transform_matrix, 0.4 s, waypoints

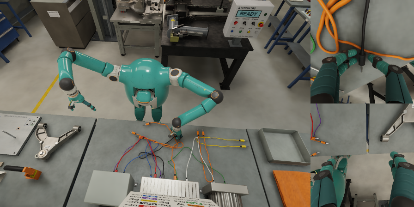R 346 -380 1145, -1 -1 -100, 0 -100 1, 126, tips 0 -75 146, 12 74 147, -12 74 147. L 345 272 838, -8 8 -99, -72 -70 0, 25, tips 0 22 145, 12 -21 146, -12 -20 146. Base. Camera 879 150 1972, -59 -5 -80, -8 100 0
right matrix: 1.000 0.001 -0.008 0.346 0.001 -1.000 -0.008 -0.380 -0.008 0.008 -1.000 1.145; gripper: 0.126; thumb: 0.000 -0.075 0.146; index: 0.012 0.074 0.147; middle: -0.012 0.074 0.147
left matrix: 0.693 -0.716 -0.079 0.345 -0.712 -0.698 0.077 0.272 -0.110 0.003 -0.994 0.838; gripper: 0.025; thumb: 0.000 0.022 0.145; index: 0.012 -0.021 0.146; middle: -0.012 -0.020 0.146
base: 0.000 0.000 0.000

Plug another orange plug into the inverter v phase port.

left matrix: 0.693 -0.717 -0.077 0.345 -0.713 -0.697 0.076 0.272 -0.109 0.002 -0.994 0.835; index: 0.012 -0.020 0.147; middle: -0.012 -0.020 0.147
